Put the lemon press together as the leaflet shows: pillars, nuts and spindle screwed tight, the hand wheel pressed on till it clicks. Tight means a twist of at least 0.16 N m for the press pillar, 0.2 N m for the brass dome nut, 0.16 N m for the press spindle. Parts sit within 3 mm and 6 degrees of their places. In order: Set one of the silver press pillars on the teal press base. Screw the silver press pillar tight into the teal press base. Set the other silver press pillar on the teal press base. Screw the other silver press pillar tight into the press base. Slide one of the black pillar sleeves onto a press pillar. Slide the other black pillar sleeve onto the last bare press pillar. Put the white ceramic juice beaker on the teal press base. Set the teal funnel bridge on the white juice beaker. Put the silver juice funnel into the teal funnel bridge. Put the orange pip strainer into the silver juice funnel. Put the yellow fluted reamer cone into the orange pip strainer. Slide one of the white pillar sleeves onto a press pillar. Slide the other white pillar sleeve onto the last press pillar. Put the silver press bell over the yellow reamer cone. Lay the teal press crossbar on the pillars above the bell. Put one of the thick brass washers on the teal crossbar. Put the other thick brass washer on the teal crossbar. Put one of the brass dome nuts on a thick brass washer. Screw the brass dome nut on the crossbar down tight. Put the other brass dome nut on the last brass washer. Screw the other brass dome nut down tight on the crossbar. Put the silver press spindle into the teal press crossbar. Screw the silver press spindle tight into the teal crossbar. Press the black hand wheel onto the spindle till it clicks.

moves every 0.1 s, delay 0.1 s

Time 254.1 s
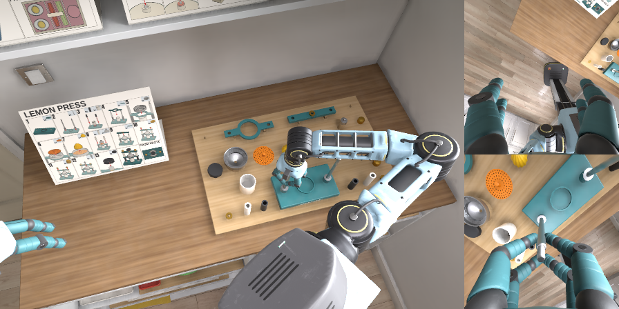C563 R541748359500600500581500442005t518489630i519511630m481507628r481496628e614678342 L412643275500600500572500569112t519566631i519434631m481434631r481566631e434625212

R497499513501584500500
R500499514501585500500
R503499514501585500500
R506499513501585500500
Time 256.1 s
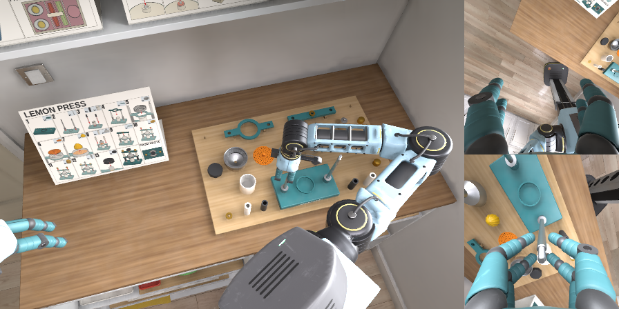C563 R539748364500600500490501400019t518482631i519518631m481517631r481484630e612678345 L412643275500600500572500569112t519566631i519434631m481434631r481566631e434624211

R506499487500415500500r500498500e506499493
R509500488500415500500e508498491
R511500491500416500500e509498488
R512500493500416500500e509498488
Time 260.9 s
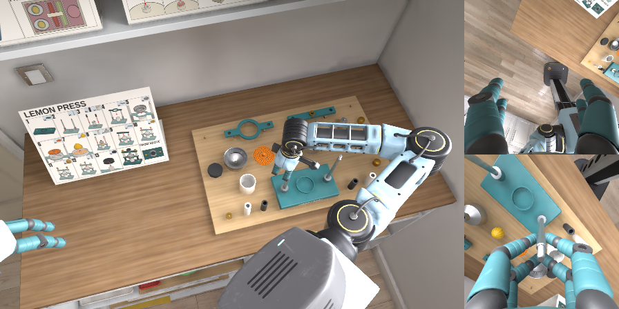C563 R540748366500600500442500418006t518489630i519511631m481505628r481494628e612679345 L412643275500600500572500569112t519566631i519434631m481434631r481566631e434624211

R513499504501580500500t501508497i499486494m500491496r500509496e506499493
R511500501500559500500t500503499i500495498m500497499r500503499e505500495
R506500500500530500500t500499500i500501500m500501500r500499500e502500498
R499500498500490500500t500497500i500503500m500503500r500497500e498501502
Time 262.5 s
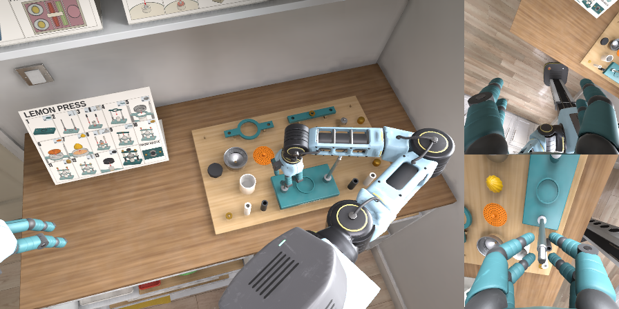C563 R540748361500600500555500416020t519482631i519519631m481518631r481482631e613678344 L412643275500600500572500569112t519566631i519434631m481434631r481566631e434624211

R513500493500415500500
R514500496500416500500
R514500499500416500500
R513499502500416499500e508498490
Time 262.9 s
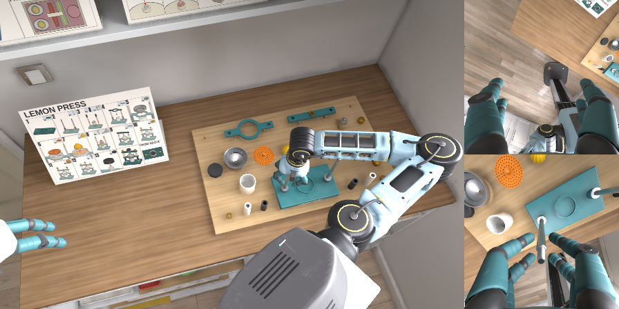C563 R543748359500600500600500490020t519482631i519519631m481518631r481482631e616677340 L412643275500600500572500569112t519566631i519434631m481434631r481566631e434624211

R512499505500415500500e506499491
R510499507500415500500e505500493
R508499509500416500500
R506499511500416500500
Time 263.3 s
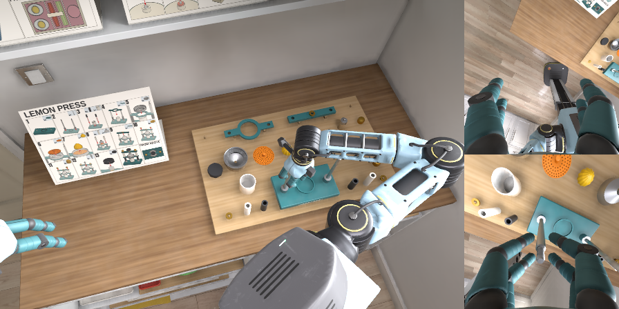C563 R547748360500600500570500572020t519482631i519519631m481518631r481482631e618676337 L412643275500600500572500569112t519566631i519434631m481434631r481566631e434624211

R503500512500416500500
R500500513500415500500
R497500512501416500500t500505500i500495500m500495500r500506500e495502508
R495499511501416500500e494504509
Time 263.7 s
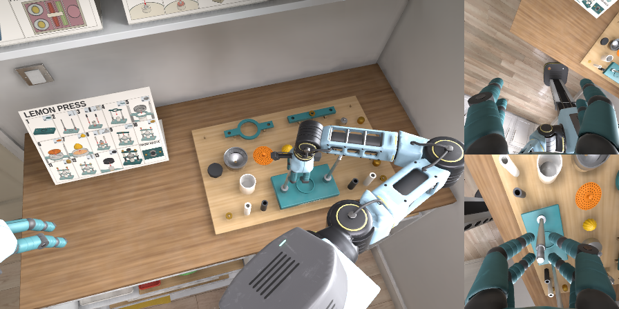C563 R548748364500600500488500599020t519482631i519519631m481518631r481482631e618676337 L412643275500600500572500569112t519566631i519434631m481434631r481566631e434624212

R493499509501420500500t500505500i500495500m500495500
R494499505500440499500t500502499i500498499m500498499r500502499
Rt500507497i500489496m500490496r500511496
Rt500514493i500480490m500480490r500520489
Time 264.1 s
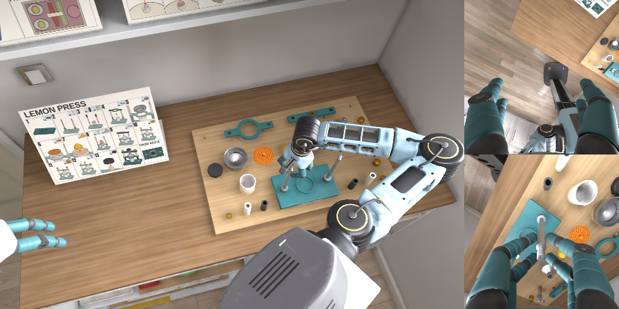C563 R547748367500600500418500558011t519487631i519514631m481513631r481487631e616676340 L412643275500600500572500569112t519566631i519434631m481434631r481566631e434624211

Rt500519490i500472483m500473484r500528483
R500499499500498500500t500519490i500471483m500477486r500523485
Rt500519490i500471482m500477485r500523485
Rt500514493i500478488m500484491r500516491
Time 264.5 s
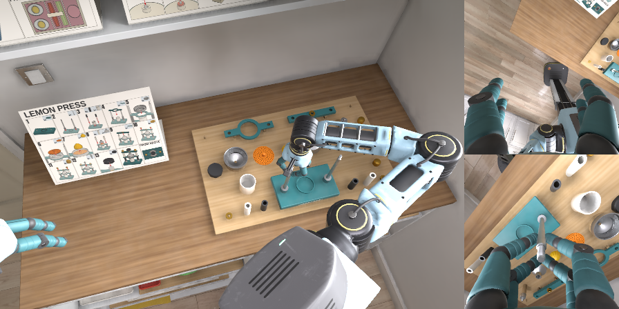C563 R546748368501600500411501546005t519489630i519511630m481506628r481496627e616677341 L412643275500600500572500569112t519566631i519434631m481434631r481566631e434624211

Rt500508497i500487495m500492497r500508497
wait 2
R503499496500523500500m500492496r500508496
R506499494500547500500
R508499491501566501500t500508497i500488495m500493497r500507497
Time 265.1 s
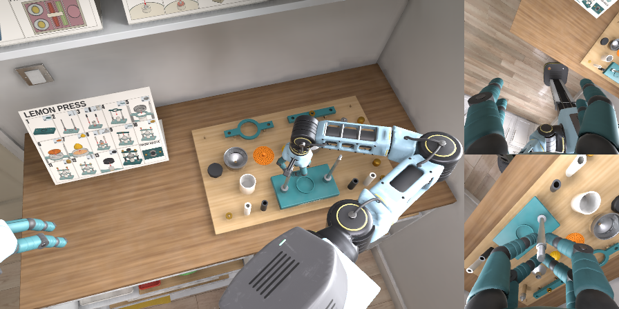C563 R546748368501600500413501549006t519489630i519511630m481507628r481495629e616677341 L412643275500600500572500569112t519566631i519434631m481434631r481566631e434624211

R507499488501575501500t500509496i500486493m500491495r500509495e508500489
R505499487501577501500t500511495i500484492m500489494r500511494
R502499486500579500500t500512495i500482491m500487493r500513493
R499499486500579500500t500514494i500479489m500485492r500515491
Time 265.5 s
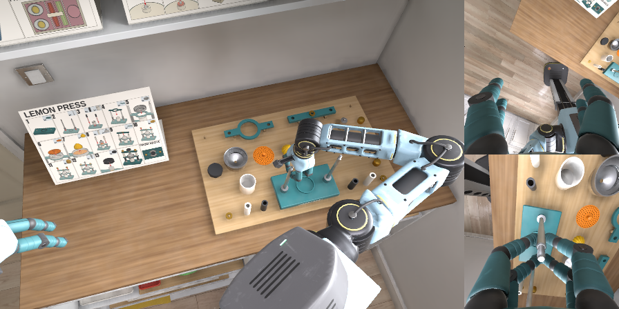C563 R549748365500600501468500595006t518489630i519511630m481506628r481495628e618676337 L412643275500600500572500569112t519566631i519434631m481434631r481566631e434624211

R497499487500575500500t500511495i500483492m500487493r500513493
R496499491500557501500t500504499i500494498m500496498r500504498
R497499495500535500500t500499500i500501500m500501500r500499500
R498500498497516495500t500497500i500503500m500503500r500496500
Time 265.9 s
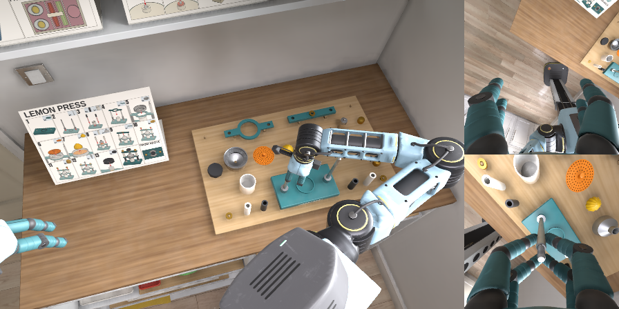C563 R548748361501600500544500590006t518489630i519511630m481506628r481495628e618676337 L412643275500600500572500569112t519566631i519434631m481434631r481566631e434624212

R498501500493505489500t501495500i500505500m500505500r500495500
R497504502488500482500t501485500i500515500m500516502r500483502
R496505502484498476500t501485500m500516502r500483502
R495505503481496471500t500491500i500510500m500514502r500485502
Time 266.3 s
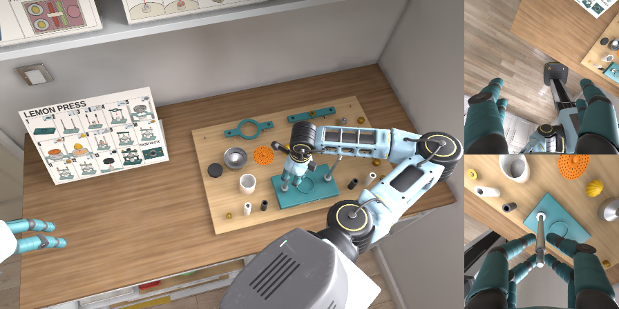C563 R548749361509599494556500583019t518482630i519517631m481513629r481488629e614677342 L412643275500600500572500569112t519566631i519434631m481434631r481566631e434624211

R494505502480496468500
R494506502481496469500t500501501e440520542
R494507501483496472500e444517533
R496514501488497480500
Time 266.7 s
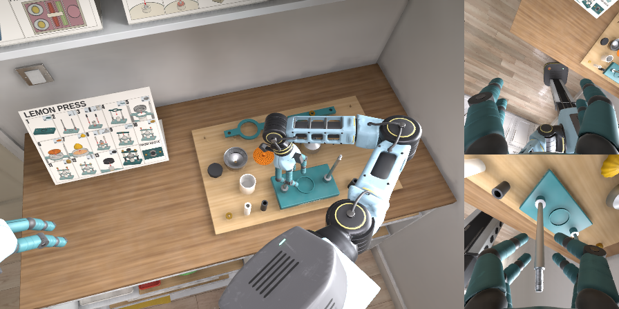C563 R547750362539589475553500585038t518473631i519527631m481526631r481474631e598683357 L412643275500600500572500569112t519566631i519434631m481434631r481566631e434624211

R498523500493498487500m500501500r500499500
R500538499
R501550499
R501555499
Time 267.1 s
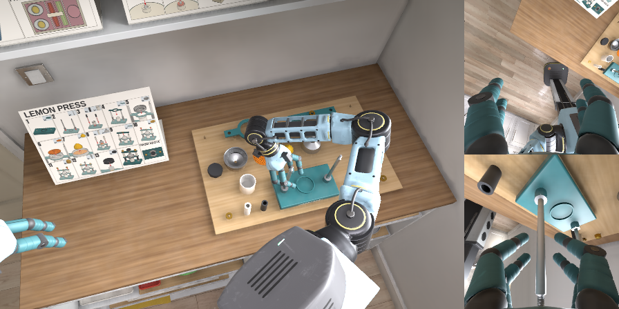C563 R546756362555577467551500586037t518473631i519527631m481527631r481473631e586688363 L412643275500600500572500569112t519566631i519434631m481434631r481566631e434624211

R501553499
R501543499
R500532499
R501519499
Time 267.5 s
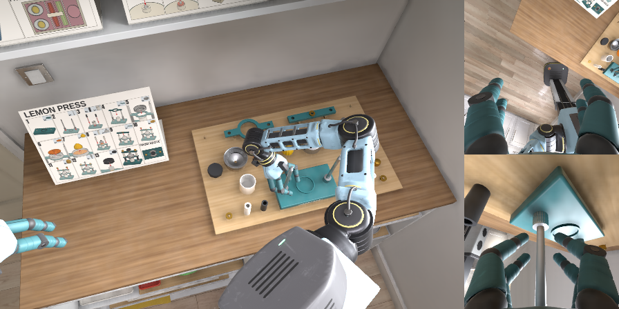C563 R546773362556576467551500586037t518473631i519527631m481527631r481473631e580694364 L412643275500600500572500569112t519566631i519434631m481434631r481566631e434624211

R501510499
hold
R500501499
hold
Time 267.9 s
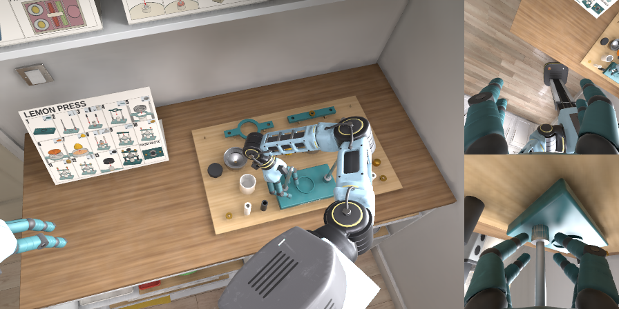C563 R546778362556576467551500586037t518473631i519527631m481527631r481473631e579695364 L412643275500600500572500569112t519566631i519434631m481434631r481566631e434624211

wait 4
R500499499
R499499498t500507499i500495500m500495500r500505500
R499499498500499500500t500513499i500489500m500489500r500512500
Rt500512500i500489500m500489500
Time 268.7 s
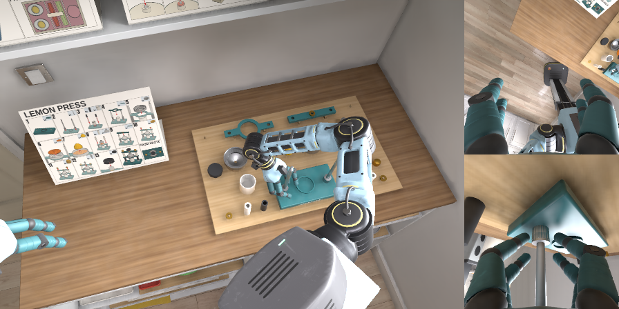C563 R546778362556576468551500586032t518477631i519525631m481525631r481475631e579695364 L412643275500600500572500569112t519566631i519434631m481434631r481566631e434624211

R500500499i500489500m500489500r500512500
Rt500506497i500491497m500492497r500508497
Rt500519490i500471485m500475486r500525486
Rt500531481i500456468m500462471r500537471
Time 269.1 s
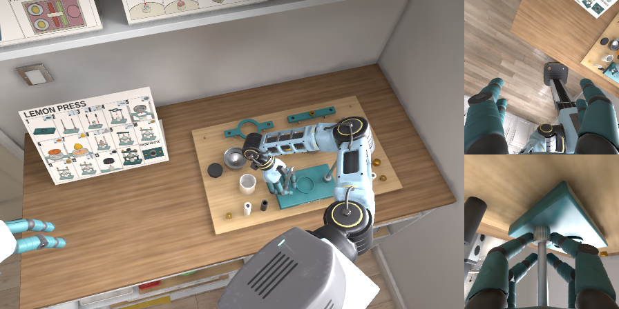C563 R546778362556576468550500587021t518482631i519519631m481512630r481489630e579696364 L412643275500600500572500569112t519566631i519434631m481434631r481566631e434624211

Rt500534479i500454464m500465471r500535470
Rt500535478i500453463m500467472r500533472
Rt500534479m500468473
hold
hold
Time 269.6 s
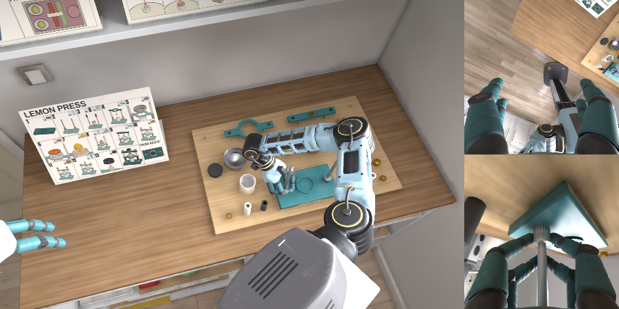C563 R546778362556576468550500587018t518483630i519518631m481505626r481496626e578696364 L412643275500600500572500569112t519566631i519434631m481434631r481566631e434624211

R500499500500509501500
R500499499500516501500
R500499499500523500500
R500499499500525500500
R500499499500526500500
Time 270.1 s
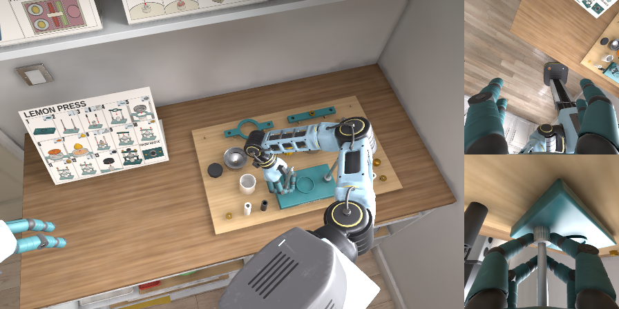C563 R546778362551577461560500580018t518483630i519518631m481505626r481496626e580696363 L412643275500600500572500569112t519566631i519434631m481434631r481566631e434624211

R500499499501526500500
R500499499501526500500
R499499499500527501500
R499499499500527501500
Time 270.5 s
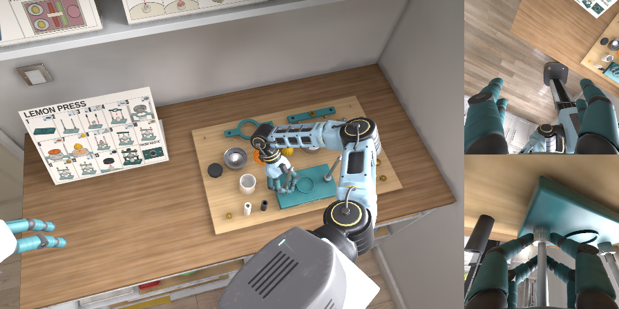C563 R545778361540577449579499561018t518483630i519518631m481505626r481496626e583695362 L412643275500600500572500569112t519566631i519434631m481434631r481566631e434624211

R500499499500526501500
R500499498500519500500
hold
R501499497
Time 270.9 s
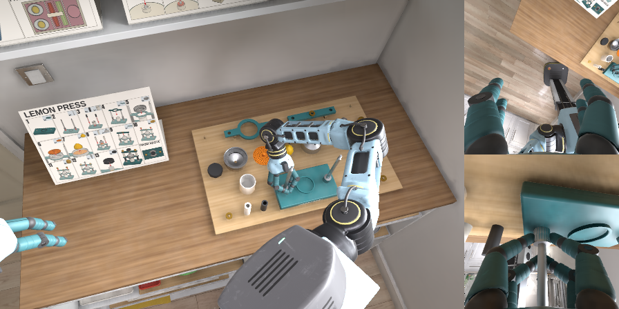C563 R544778361524577441592500538018t518484630i519518630m481505626r481496626e587694361 L412643275500600500572500569112t519566631i519434631m481434631r481566631e434624211

hold
hold
R501499497500508500500
R501499496500516500500
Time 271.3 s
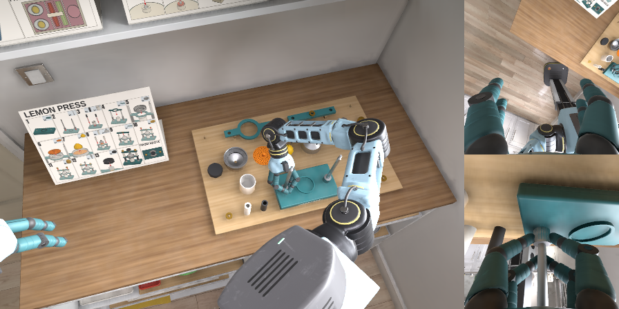C563 R544778362522577440594500534017t518484630i519518630m481505626r481496626e588694361 L412643275500600500572500569112t519566631i519434631m481434631r481566631e434624211

R500499496500522500500
R500499496500524500500
R500499496500518500500
hold
